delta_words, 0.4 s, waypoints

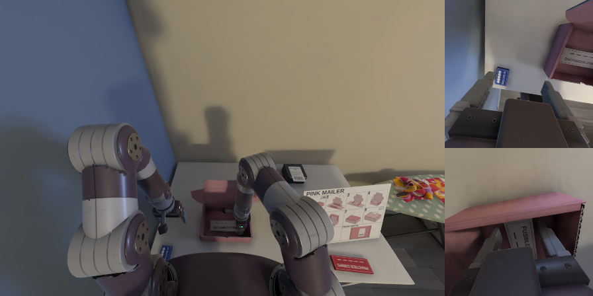R 87 840 308, 1 100 1, -1 1 -100, 70. L -212 681 273, 0 100 0, 100 0 -2, 94. Base. Camera 1652, 0 69 73, 100 0 0

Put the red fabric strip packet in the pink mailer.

R right 38 up 80 near 21 cw 1 L right 0 B500500500
